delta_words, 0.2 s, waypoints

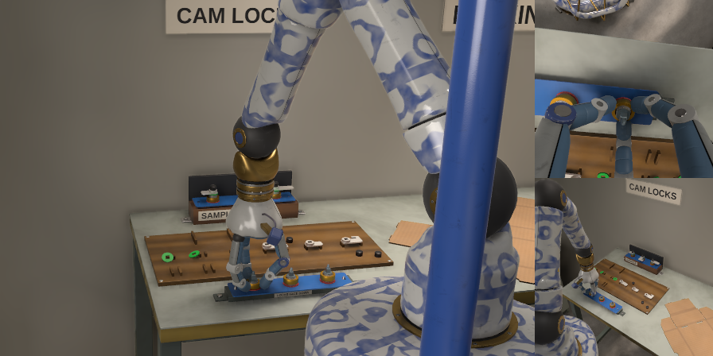R -4 601 1192, 0 100 -1, -99 0 15, 19, tips 0 -18 146, 14 9 146, -15 9 146. Base. Camera 621, 1 33 94, 100 -3 0

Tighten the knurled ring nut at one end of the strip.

R right 1 near 1 cw 29 close 15t500519490i477486485m524486484 B500500500
